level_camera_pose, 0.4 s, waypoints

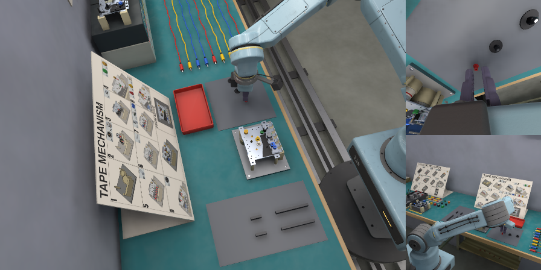R 47 759 588, 0 100 0, 16 0 99, 14. Camera 791, -10 85 51, 99 12 0
R512690397500600500516500599014

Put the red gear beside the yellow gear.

R511692397500600500516500599014
